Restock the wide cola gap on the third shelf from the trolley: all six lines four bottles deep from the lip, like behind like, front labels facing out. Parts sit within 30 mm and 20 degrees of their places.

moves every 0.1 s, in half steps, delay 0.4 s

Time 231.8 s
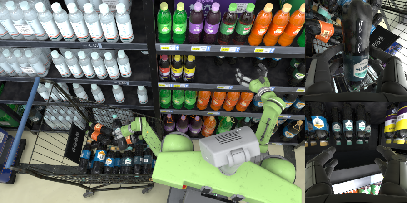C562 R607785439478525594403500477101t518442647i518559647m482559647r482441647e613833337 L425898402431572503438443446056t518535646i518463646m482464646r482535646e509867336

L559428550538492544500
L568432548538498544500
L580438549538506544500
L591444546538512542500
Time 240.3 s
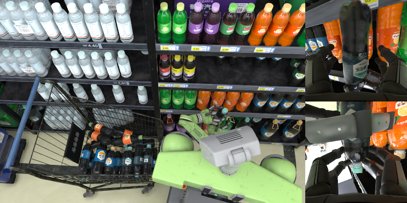C562 R588880424593522529473489596053t518467646i518537646m482523646r482481646e575844347 L588902427537513592409484539114t518565647i518435647m482436647r482564647e505869327

Lt500499500
hold
hold
hold
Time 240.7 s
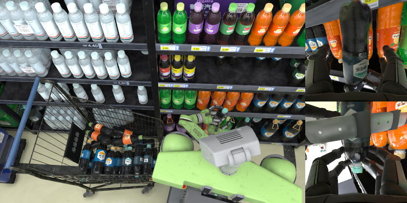C562 R588880424593522529473489596053t518467646i518537646m482523646r482481646e575844347 L588902427537513592409484539126t518574647i518427647m482427647r482573647e505869327

hold
R501494498
R504480501503500497500
R507460504505498495500 L501498496
R510434509507496491500 L495498482
R511410511509496490500 L486496463
R514390510510496486500 L475494439
R513376506509496484500 L469488425
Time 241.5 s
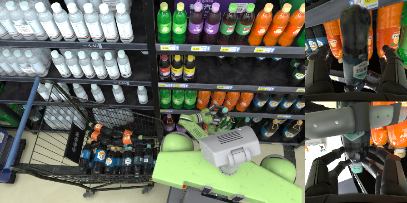C562 R589878425593520530472488595053t518467646i518537646m482522646r482481646e575844347 L588902427537513592409484539126t518573647i518427647m482427647r482573647e505869327

R509372498507496483500 L458484443498488491500
R502370492506496487500 L445480474495474480500
R493374488501490490500 L435476501493462473500
R482374484496484493500 L429474515490456468500
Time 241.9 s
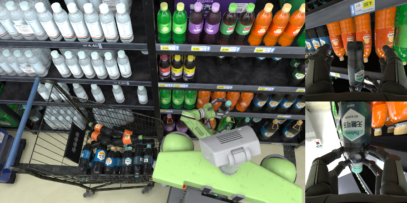C562 R592855428594510534468486594053t518467646i518537646m482522646r482481646e578842344 L583901416537514592409484539126t518573647i518427647m482427647r482573647e496867323

R463378485491474495500 L426476519491452466500
R448380492486464498500e498462470 L424476520491450466500e508502500
R441386502485454496500e500460471 L424474520490448468500e512504501
R442388513486450492500 L424474518490448468500e524504503
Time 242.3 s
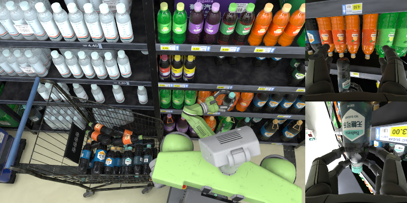C562 R591832427592503539462487591053t518467646i518537646m482522646r482481646e579840342 L571897414520514597402499521126t518573647i518427647m482427647r482573647e492866322

R454390516491450493500 L426474519492448469500e530504504
R467392516499450498500 L428474521492448471500e533504507
R463422521501448504500e513496489 L428474521490446470500e539504509
R451460534498444506500e513512497 L428472519490446468500
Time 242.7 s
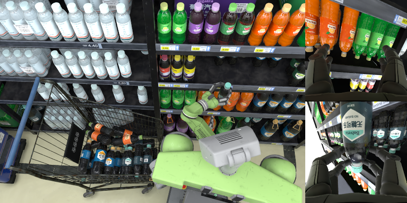C562 R578805428575507566434499575053t518467646i518537646m482523646r482481646e579831335 L552892419486521597405526481126t518573647i518427647m482427647r482573647e494866322

R448492552498448501500e513516506 L426474519490448468500
R455500564501454498500e517510515 L424476518490448470500
R473502574501470498500e508504529 L422476518488448468500
R495500578501486498500e499490539 L420478517488450468500e526498520
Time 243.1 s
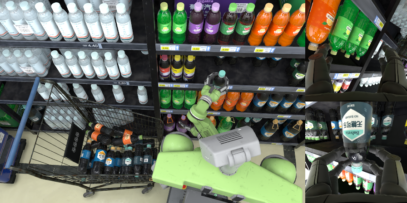C562 R568789434546510589411499546053t518467646i518537646m482523646r482481646e581828332 L536887423459533585426542447126t518573647i518427647m482427647r482573647e501867323

R505500578 L417478514491452466500e533496536
R507498579 L414476511491452466500
R506506581 L409476508491452464500
R508514583 L403476504494454463500
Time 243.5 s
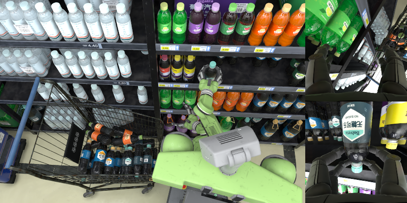C562 R561789447525510596403501525053t518467646i518537646m482523646r482481646e583829336 L521884426443549566456550425126t518573647i518427647m482427647r482573647e507867326

R509526586 L397476496499454460500
R511532588 L395476489501456461500
R510534584 L391476480505458460500
R510530575 L389476473509458461500
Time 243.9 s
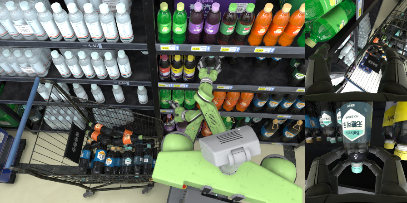C562 R562790465525509596403501525053t518467646i518537646m482523646r482481646e581825346 L502880428440568542497550414126t518573647i518427647m482427647r482573647e512866334

R509522565 L389476465515458461500
R509514557 L390476457517460461500
R507508543 L390478448521462462500
R508506531 L393480443523462463500
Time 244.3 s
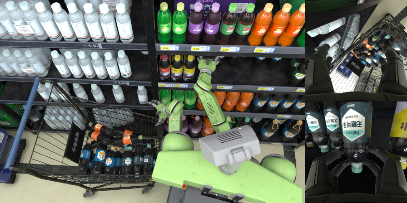C562 R563797483525509596403501525053t518467646i518537646m482523646r482481646e580821357 L480876425452584526538546420126t518573647i518427647m482427647r482573647e512863342

R506506522 L396484440525462463500
R506508516 L397488436527462464500
R504506509 L401492431529464464500
L405492426529464462500
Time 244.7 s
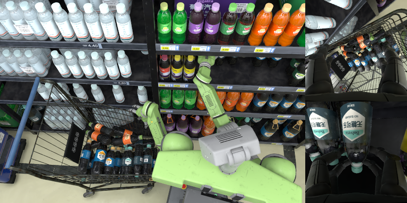C562 R564801496525509596403501525053t518467646i518537646m482523646r482481646e579815366 L454872415473592527574538445126t518573647i518427647m482427647r482573647e504859343

L415492426528468466500
L426492431526472472500
L445492445520478479500
L464492459514486485500
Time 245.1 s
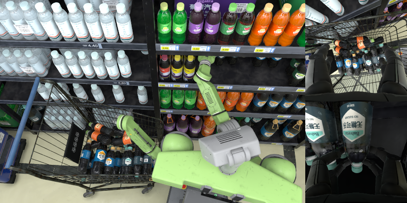C562 R565801498525509596403501525053t518467646i518537646m482523646r482481646e579814368 L436871403488591539592525470126t518573647i518427647m482427647r482573647e498856342

L482496476508492492500
L493498488
hold
hold
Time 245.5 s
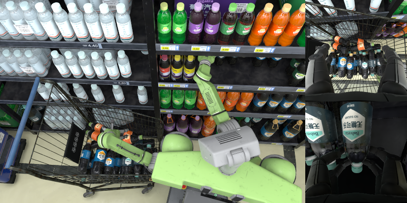C562 R565801498524509597403501524053t518467646i518537646m482523646r482481646e579814369 L422869391498585553599509490126t518573647i518427647m482427647r482573647e490852338

hold
R501496496
hold
hold
hold
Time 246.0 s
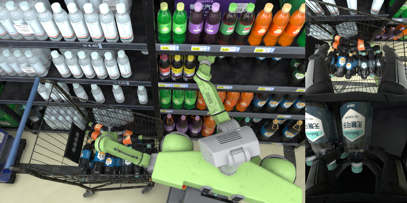C562 R565801498524509597403501524053t518467646i518537646m482523646r482481646e579814369 L421869389498583555600507493126t518573647i518427647m482427647r482573647e488851337

hold
hold
Rt500536486i501449477m501454472r501542474
hold
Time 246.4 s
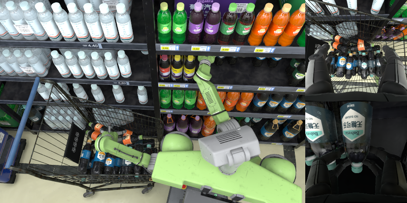C562 R565801499524510596403501525053t518467646i518537646m482523646r482481646e579813369 L421869389498583555600507493126t518573647i518427647m482427647r482573647e488851337

Rt500530490i501457484m501461480r501536481 Lt500499500i500501500m500502500r500498500
Rt500512498i500482497m500484495r500515495 L501514496497500497500t500493500i500507500m500507500r500493500
Rt500499500i500500501m500500501r500500501 L501534496491502495500t500489500i500511500m500511500r500489500
Rt500499500i500501500m500501500r500499500 L499558496486502492500t500490499i500510499m500511499r500489499
Rt500499499i500501499m500501499r500499499 L500580494482502491500t500492499i500509499m500510499r500490499
R501498496t500499500i500501500m500501499r500499499 L500600492476502489500t500494500i500510500m500511500r500489500
Rt500496500i500504500m500505500r500495500 L501610490473502486500t500495500i500511500m500512500r500488500
